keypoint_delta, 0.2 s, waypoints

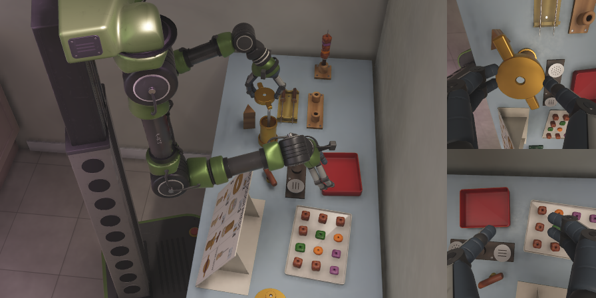R 258 1464 1134, 50 87 1, 1 0 -100, 74, tips 0 -46 145, 12 45 147, -12 45 146. L 90 1442 1457, 0 100 -1, 97 0 -26, 61, tips 0 38 145, 12 -39 147, -12 -40 147. Base. Camera 2409, -3 76 64, 100 3 0

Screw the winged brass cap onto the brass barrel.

R500501500501499504501499495t500500500i500500500 L514504467486500506514500498t500465489i500531493m500530493 B500500500
